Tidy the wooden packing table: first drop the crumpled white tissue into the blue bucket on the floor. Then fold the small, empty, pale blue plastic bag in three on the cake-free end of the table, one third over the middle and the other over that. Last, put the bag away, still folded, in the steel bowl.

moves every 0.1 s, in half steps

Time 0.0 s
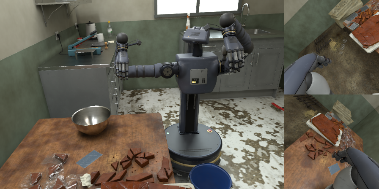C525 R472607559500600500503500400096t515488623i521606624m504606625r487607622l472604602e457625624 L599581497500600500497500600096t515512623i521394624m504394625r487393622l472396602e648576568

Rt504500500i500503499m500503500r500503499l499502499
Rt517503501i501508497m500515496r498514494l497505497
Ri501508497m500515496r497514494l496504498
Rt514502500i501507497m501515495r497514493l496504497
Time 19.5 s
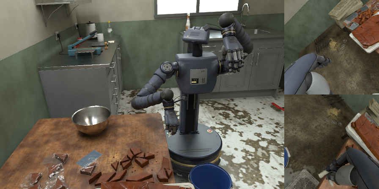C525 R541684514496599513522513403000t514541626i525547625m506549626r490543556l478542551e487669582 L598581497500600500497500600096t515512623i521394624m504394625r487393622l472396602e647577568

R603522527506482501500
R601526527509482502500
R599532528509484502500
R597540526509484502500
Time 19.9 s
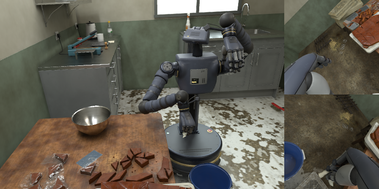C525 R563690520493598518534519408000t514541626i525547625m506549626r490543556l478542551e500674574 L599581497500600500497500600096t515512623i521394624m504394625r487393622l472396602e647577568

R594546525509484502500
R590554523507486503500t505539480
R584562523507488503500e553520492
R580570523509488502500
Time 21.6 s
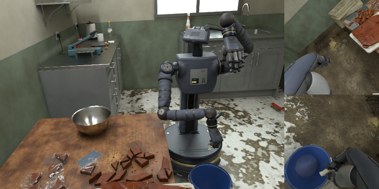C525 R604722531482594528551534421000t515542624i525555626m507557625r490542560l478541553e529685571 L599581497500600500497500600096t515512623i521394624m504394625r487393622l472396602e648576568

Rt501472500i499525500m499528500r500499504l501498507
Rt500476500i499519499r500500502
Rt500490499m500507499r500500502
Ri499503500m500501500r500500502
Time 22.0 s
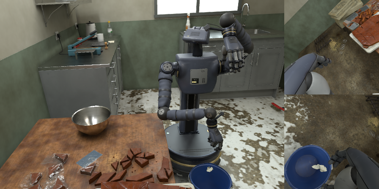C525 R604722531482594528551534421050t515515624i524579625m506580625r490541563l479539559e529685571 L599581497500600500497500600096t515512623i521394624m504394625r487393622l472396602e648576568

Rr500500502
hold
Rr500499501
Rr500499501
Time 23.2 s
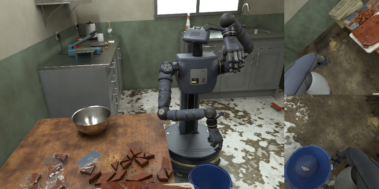C525 R604722531482594528551534421050t516514624i523580625m506579625r490540566l479539559e529685571 L599581497500600500497500600096t515512623i521394624m504394625r487393622l472396602e648576568

Rt547536489i502540491m500528502r499502525l500498509
Rt549556471i502549482m499550494r495536552l494515536
Rt524565458i502542477m498558477r493590537l484556541
Rt492556461i501521485m498541477r494594506l480577516
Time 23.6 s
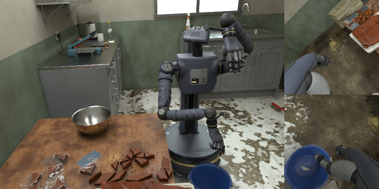C525 R604722531482594528551534421046t573571598i526631609m505632619r485580620l473557599e529685571 L599581497500600500497500600096t515512623i521394624m504394625r487393622l472396602e648576568

Rt483534475i500509492m499519485l487561491
Rt488513490i500506493m500507493r500519487l495527486
Rt494503499r500509492l501509492
R496492499t497501501r499506494l501506494
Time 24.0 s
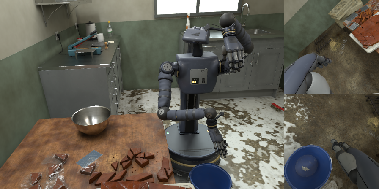C525 R604722531482594528551534421029t557603574i526642598m504653603r483641602l460618590e529685571 L599581497500600500497500600096t515512623i521394624m504394625r487393622l472396602e648576568

R483476497498502498500
R468456494495506497500
R453436491491508496500
R443422491489508494500t501500500
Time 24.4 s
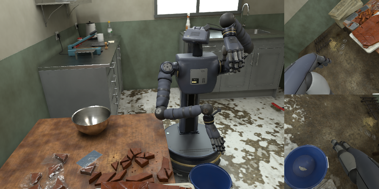C525 R599715530484595526549531418029t556604575i527643597m504653602r482644598l461622585e524683571 L599581497500600500497500600096t515512623i521394624m504394625r487393622l472396602e648576568

R439416489488508492500
R435416490489510494500t501500500
R429420489489514496500t499500500
R421432491489516496500t499500500
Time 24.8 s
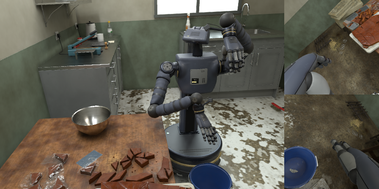C525 R583695527491598517543519412030t556604574i527643597m504653602r482644598l461622585e512679571 L599581497500600500497500600096t515512623i521394624m504394625r487393622l472396602e648576568

R407452492491522498500t499500500
R398470491491526498500e424480531
R397476491492526500500e420482540
R395476492490528500500
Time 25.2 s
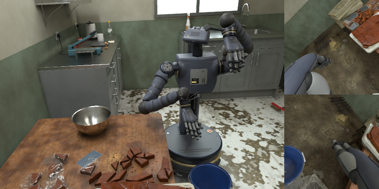C525 R562686525496599510526511404030t555604574i527643597m504653602r482644598l461622585e496675578 L599581497500600500497500600096t515512623i521394624m504394625r487393622l472396602e648577568

R395478494492528500500
R395480494492528500500
R395478492490528500500
R395478492490528500500
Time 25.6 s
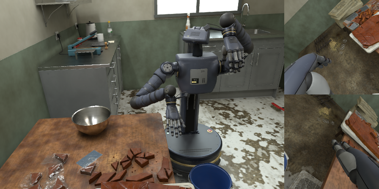C525 R538682523498600504505504400030t555604574i527643597m504653602r482644598l461622585e481670590 L599581497500600500497500600096t515512623i521394624m504394625r487393622l472396602e648576568

R395478494492528500500
R395480494492528500500
R397486491490528500500
R397498491490528502500
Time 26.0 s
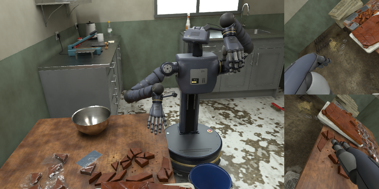C525 R515677521499600497483497401030t555604574i527643597m504653602r482644598l461622585e470663602 L599581497500600500497500600096t515512623i521394624m504394625r487393622l472396602e648576568

R400518491491528504500
R404538490491526504500
R406550490491526506500
R409552491491526506500
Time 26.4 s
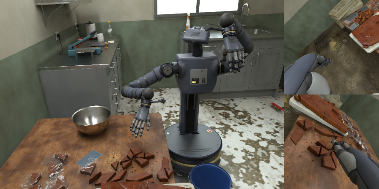C525 R493685519495599490464489407030t555604574i527643597m504653602r482645598l461622585e465659615 L599581497500600500497500600096t515512623i521394624m504394625r487393622l472396602e648576568

R409552491489524506500
R408554489489524506500
R408554489491526506500
R413554490491526506500
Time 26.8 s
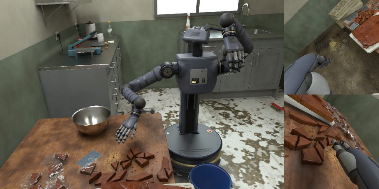C525 R473696517489598485447481417030t555604574i527643597m504653602r482645598l461622585e465661621 L599581497500600500497500600096t515512623i521394624m504394625r487393622l472396602e648576568

R415552490491524506500e510522508
R424550488491520506500
R442546485493514505500
R460544481495508505500
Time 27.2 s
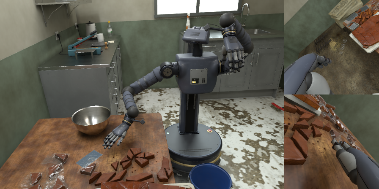C525 R456707514483597481436474427030t555604574i527643597m504653602r482645598l461622585e467667622 L599581497500600500497500600096t515512623i521394624m504394625r487393622l472396602e648576568

R471542477495504505500
R475538474494500503500
R476530472494498503500
R476522472
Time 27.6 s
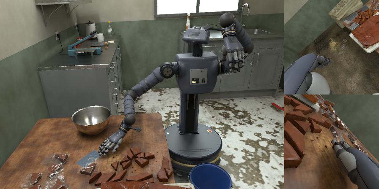C525 R450716508481596478436470429030t555604574i527643597m504653602r482645598l461622585e471672618 L599581497500600500497500600096t515512623i521394624m504394625r487393622l472396602e648576568

R479516474498498502500
R479508474498496502500
R479504474498496502500
R477500474
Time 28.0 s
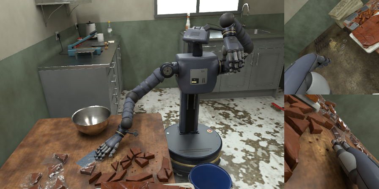C525 R445718503480595477438469428030t555604574i527643597m504653602r482645598l461622585e473673612 L599581497500600500497500600096t515512623i521394624m504394625r487393622l472396602e648576568

R477498474498496500500
R477500474498496500500
R477500474498496500500
R482500479498496502500
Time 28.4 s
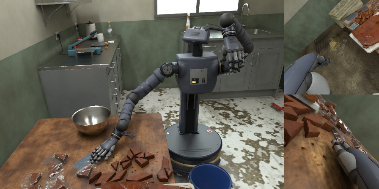C525 R439718496480595475441468426030t555604574i527643597m504653602r482645598l461622585e475673606 L599581497500600500497500600096t515512623i521394624m504394625r487393622l472396602e648576568

R490498490
hold
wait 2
R500500500
hold
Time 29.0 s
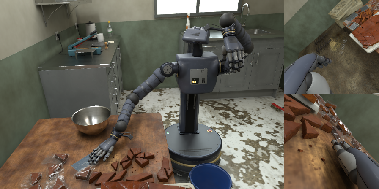C525 R438718495479594474442467426030t555604574i527643597m504653602r482645598l461622585e475673605 L599581497500600500497500600096t515512623i521394624m504394625r487393622l472396602e648576568

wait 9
R503492504
R505486507
R511482514
R512484522
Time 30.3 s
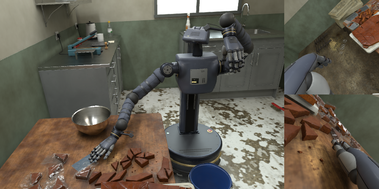C525 R439716497479594474442467426030t555604574i527643597m504653602r482645598l461622585e474672607 L599581497500600500497500600096t515512623i521394624m504394625r487393622l472396602e648576568

R483488530502504498500
R456492535504508497500e476472523
R469500539504504497500e477474527
R497510537504502497500
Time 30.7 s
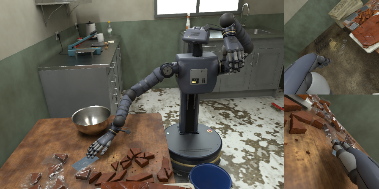C525 R434714504480595477439469427030t555604574i527643597m504653602r482645598l461622585e469667613 L599581497500600500497500600096t515512623i521394624m504394625r487393622l472396602e648576568

R507518525
R505520515
R503522507
R502518502
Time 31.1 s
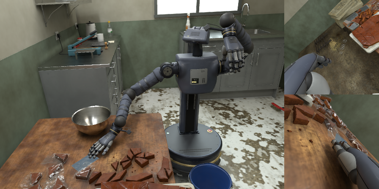C525 R435718508481595478438470427030t555604574i527643597m504653602r482645598l461622585e469668617 L599581497500600500497500600096t515512623i521394624m504394625r487393622l472396602e648576568

hold
R500506502
R504504511502498498500m500498502 L500500500
R511504524
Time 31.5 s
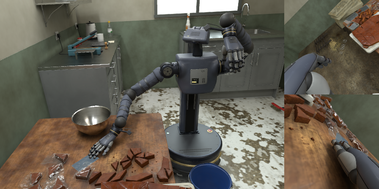C525 R436719509480595477439470427031t555604574i526644596m504655600r482645597l461622585e469669618 L599581497500600500497500600096t515512623i521394624m504394625r487393622l472396602e648576568

R515504538m500497503
R519504547m500497504r501500501
R525504556i501500501m500496504
R528504560m500496505
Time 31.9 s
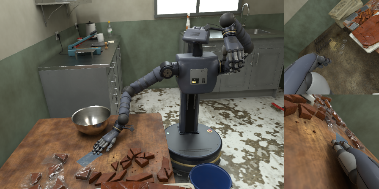C525 R440719519481595477439470427031t555604574i527644596m505655600r483646597l461622585e467666627 L599581497500600500497500600096t515512623i521394624m504394625r487393622l472396602e648576568

R525502556
R522504549i500499501m499496505r500499500e492480542
R515504538m499495505
R512504528
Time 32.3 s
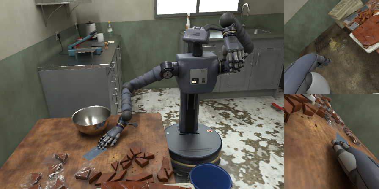C525 R444719529480595476439469427030t555604574i527643597m504654601r483644599l461622585e465663637 L599581497500600500497500600096t515512623i521394624m504394625r487393622l472396602e648576568

R507506517r499499500
Rm500496504
Rr499499499
Rr499499500
R500506502m500496505r499502495
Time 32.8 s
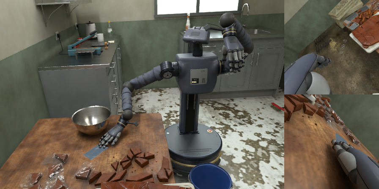C525 R445719531480595477439469427030t555604574i527643597m504653602r483644599l461622585e466663639 L599581497500600500497500600096t515512623i521394624m504394625r487393622l472396602e648576568

R500500502
R500490500m500496505r499502494
R499478496r500501500
R500474490r500499503
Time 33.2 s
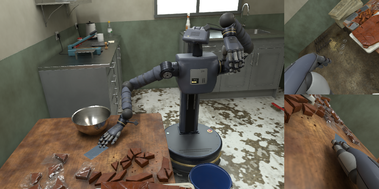C525 R445717531481596477438470427028t555604574i527643597m504650606r482646594l461622585e465661639 L599581497500600500497500600096t515512623i521394624m504394625r487393622l472396602e648576568

R497480476m500502498r501498504
R496490458500498500500m500503496
R492496436498498500500
R489498423498498502500
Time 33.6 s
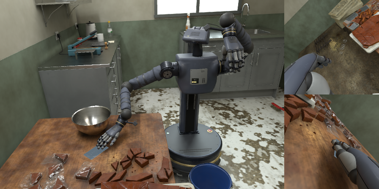C525 R444714522481596477439470426029t555604574i527643597m504652603r483645598l461622585e464661631 L599581497500600500497500600096t515512623i521394624m504394625r487393622l472396602e648576568

R491500422498496502500m500501499
R490504429
R489512441496498501500
R485520454
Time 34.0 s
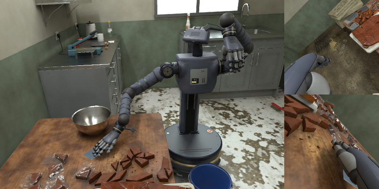C525 R441715506481595476441469425030t555604574i527643597m504653602r483644598l461622585e468667617 L599581497500600500497500600096t515512623i521394624m504394625r487393622l472396602e648576568

R483522463496498503500
R483516465
R481508467498498502500
R482502469498496500500
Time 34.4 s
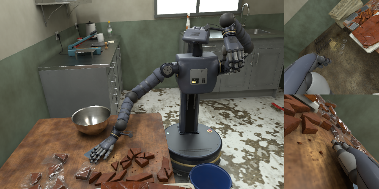C525 R437719498480595474442467425030t555604574i527643597m504653602r483644598l461622585e473671608 L599581497500600500497500600096t515512623i521394624m504394625r487393622l472396602e648576568

R482500469498496500500
R480498469498496500500
R480498469500496500500
R482500469500496502500
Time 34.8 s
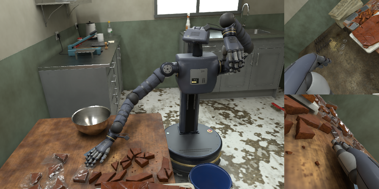C525 R433719491481594473445467423030t555604574i527643597m504653602r483644598l461622585e475670600 L599581497500600500497500600096t515512623i521394624m504394625r487393622l472396602e648576568

R482500469498496502500
R480500469498496500500
R480500469500496500500
R480500469500496500500
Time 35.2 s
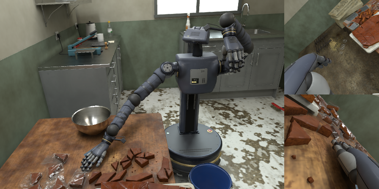C525 R429719484482594472448467422030t555604574i527643597m504653602r483644598l461622585e479667590 L599581497500600500497500600096t515512623i521394624m504394625r487393622l472396602e648576568

R482500469498496500500
R483500473
R491498483500498502500
R497498494
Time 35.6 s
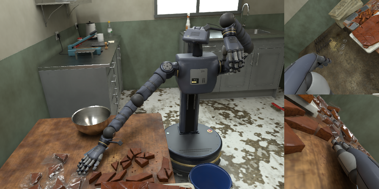C525 R426719478482594471449466421030t555604574i527643597m504653602r483644598l461622585e484662578 L599581497500600500497500600096t515512623i521394624m504394625r487393622l472396602e648576568

hold
hold
hold
R500490500e498490502 L500490500e500490500
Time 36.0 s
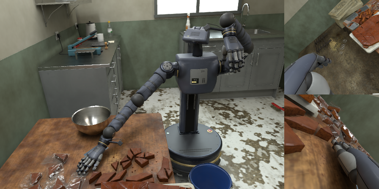C525 R425719478482594472450466420030t555604574i527643597m504653602r483644598l461622585e485661578 L599581497500600500497500600096t515512623i521394624m504394625r487393622l472396602e648576568

R500476500e498474502 L500474500e500476500
R500458500e497464505 L500460502e498462500
R500448502e492462510 L500450502e491456504
R500452502e493462507 L500452500e493456503
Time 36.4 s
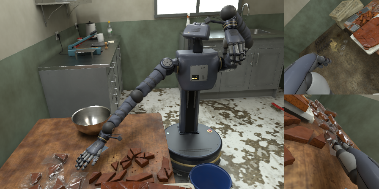C525 R425709478482594471450466420030t555604574i527643597m504653602r483644598l461622585e484655579 L599571497500600500497500600096t515512623i521394624m504394625r487393622l472396602e646569568

R500460502500500500500e498460502 L500458500e498460500
R502462500e500460500 L502462500e502460500
R500460500e500460500 L502462500e502460500
R500464500e504460497 L500466500e506462497
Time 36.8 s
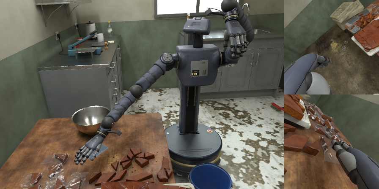C525 R425701478482594471450466420030t555604574i527643597m504653602r483644598l461622585e483646579 L599563497500600500497500600096t515512623i521394624m504394625r487393622l472396602e646560568

R500478500e508466490 L500478500e513472493
hold
hold
R500500500
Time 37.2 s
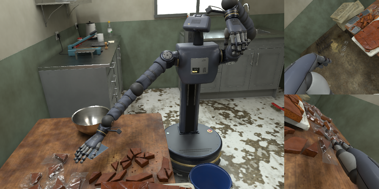C525 R426699478482594471450466420030t555604574i527643597m504653602r483644598l461622585e485641578 L599561497500600500497500600096t515512623i521394624m504394625r487393622l472396602e648557568

hold
hold
R511500512502506498500
R522502528504514497500e475536558
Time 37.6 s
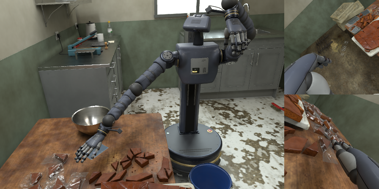C525 R427699480482595473447467422030t555604574i527643597m504653602r483644598l461622585e483643581 L599561497500600500497500600096t515512623i521394624m504394625r487393622l472396602e648557568

R531500545506522499500
R540496558508530498500
R545498565508534498500
R547500566509536496500
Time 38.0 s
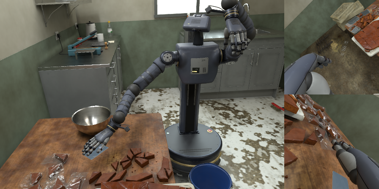C525 R436699493477596482430472434030t555604574i527643597m504653602r483644598l461622585e478651596 L599561497500600500497500600096t515512623i521394624m504394625r487393622l472396602e648556568

R550500568511536496500
R550502570511536496500
R550502570511536496500
R550502568511536496500
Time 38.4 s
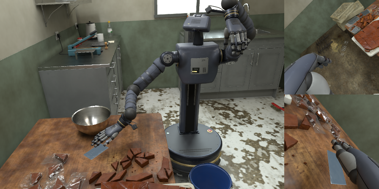C525 R445699507477597494416477452030t555604574i527643597m504653602r483644598l461622585e477655604 L599561497500600500497500600096t515512623i521394624m504394625r487393622l472396602e648556568

R547504564511534496500
R544504561511530496500e505512507
R536502548509524496500e505508503
R525502536507518497500e506506501
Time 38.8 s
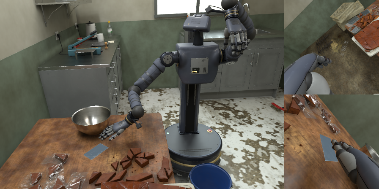C525 R455700521479598506406481472030t555604574i527643597m504653602r483644598l461622585e479658607 L599561497500600500497500600096t515512623i521394624m504394625r487393622l472396602e648557568

R516502517506510497500e504504497
R507502505 L500500500
hold
R500500500
hold
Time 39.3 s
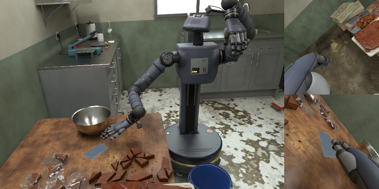C525 R456700523480598508405483475030t555604574i527643597m504653602r483644598l461622585e479659606 L599561497500600500497500600096t515512623i521394624m504394625r487393622l472396602e647557568

Lt514491502i501494498m500497500
Lt545465498i502482491m500486497r499494498l499499499
Lt558435481i504473484m500477494r498484493l497496498
Lt539416461i504471477m500466485r496470483l493489492
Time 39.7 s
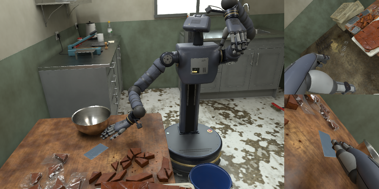C525 R456700523480598508405483474030t555604574i527643597m504653602r483644598l461622585e479659606 L599561497500600500497500600085t561478620i523377616m504379623r486386619l471396602e647557568

Lt500421454i503482484m500473484l490481483
Lt480448468i502492492m500480485r497482485l492485485
Lt480476486i501495495m501490490r499491491
Lt490493497r499494494
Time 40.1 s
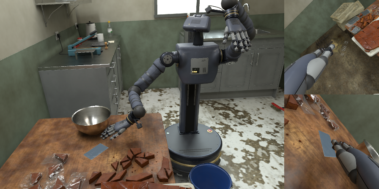C525 R456700523480598508405483474030t555604574i527643597m504653602r483644598l461622585e479659606 L599561497500600500497500600030t561398574i527358599m504348604r483358600l462379588e647557568

R500500500 L500502502t495498501
R493512493496502503500 L497514505498504500500t497499500l499498497
R485528487491502506500 L494530509498508500500i500500499
R480540483487504507500 L489550516498514502500
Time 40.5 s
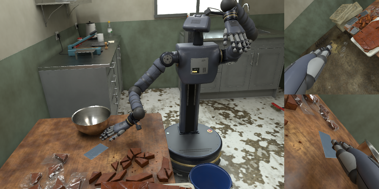C525 R454703521478598505405480476030t555604574i527643597m504653602r483644598l461622585e480660606 L598564498500600499500501600029t555396575i527357597m505347602r482355597l461379588e652558566

R476546480485504507500 L486566521496518503500
R480542483487504507500 L484576523496520501500
R488534490493502505500 L483580526496522501500e556540483
R493530493496500503500 L481580528496522503500e550540486
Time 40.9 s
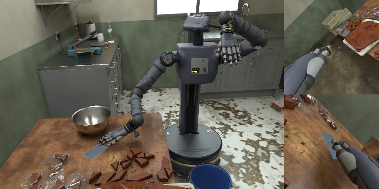C525 R450712518474597498405474480030t555604574i527643597m504653602r483644598l461622585e483663605 L594580503499600496515504599029t555396575i527357596m505347602r482355597l461380588e665567562

R498528498 L481580528496522503500e544544487
R500526500498500500500 L481580526496522503500e536546487
R500524500 L482576524496522503500e532546488
R500516500 L489550516498514500500e517528493
